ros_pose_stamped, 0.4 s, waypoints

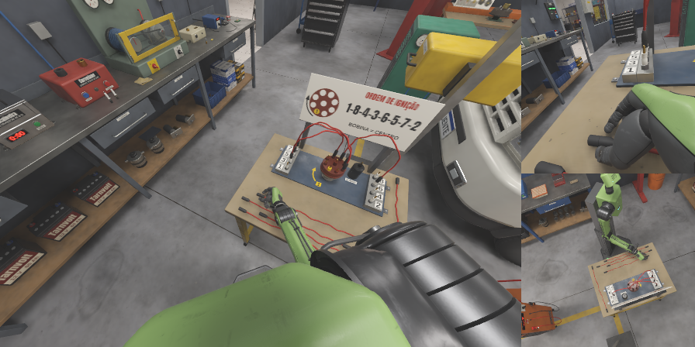R 489 -155 19, 50 51 -71, 71 -70 0, 12, tips 15 28 124, 16 66 125, 6 44 74, -10 40 66. Base. Head -18 56. Camera 118 -22 799, 53 -17 -83, -31 -95 0
pose: {position: {x: 0.4894, y: -0.1546, z: 0.0193}, orientation: {x: -0.851, y: -0.357, z: -0.354, w: 0.148}}
gripper: {position: 0.0122}
thumb: {thumb_x: 0.0153, thumb_y: 0.0275, thumb_z: 0.1239}
index: {index_x: 0.0156, index_y: 0.0660, index_z: 0.1253}
middle: {middle_x: 0.0062, middle_y: 0.0435, middle_z: 0.0740}
ring: {ring_x: -0.0100, ring_y: 0.0404, ring_z: 0.0658}
base: {forward: 0.0000, left: 0.0000, turn_left: 0.000}
head: {pan: -0.315, tilt: 0.977}

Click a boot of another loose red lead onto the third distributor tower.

pose: {position: {x: 0.4889, y: -0.1548, z: 0.0150}, orientation: {x: -0.851, y: -0.358, z: -0.354, w: 0.149}}
gripper: {position: 0.0111}
thumb: {thumb_x: 0.0154, thumb_y: 0.0294, thumb_z: 0.1239}
index: {index_x: 0.0155, index_y: 0.0641, index_z: 0.1253}
middle: {middle_x: 0.0062, middle_y: 0.0434, middle_z: 0.0740}
ring: {ring_x: -0.0100, ring_y: 0.0404, ring_z: 0.0659}
base: {forward: 0.0001, left: 0.0000, turn_left: 0.000}
